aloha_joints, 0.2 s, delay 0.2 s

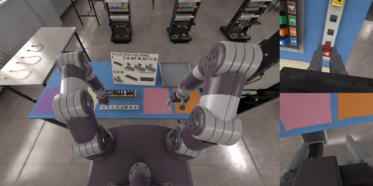R joints 12 8 31 123 -1 18 -12, 317 -246 201, -1 0 -100, 0 -100 0, 94. L joints 14 36 32 103 -2 9 78, 385 269 87, 0 1 -100, -100 1 0, 21. Torso joints 774. Base. Camera 10 1 854, 52 0 -85, 0 -100 0
[0.239, 0.632, 0.552, 1.795, -0.034, 0.156, 1.356, 0.22, 0.218, 0.146, 0.549, 2.147, -0.010, 0.307, -0.208, 1.00, 0.774, 0.000, 0.000, 0.000]

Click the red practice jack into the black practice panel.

[0.078, 0.669, 0.501, 1.711, -0.018, 0.256, 1.501, 0.00, 0.218, 0.146, 0.549, 2.147, -0.009, 0.307, -0.210, 1.00, 0.774, 0.000, 0.000, 0.000]
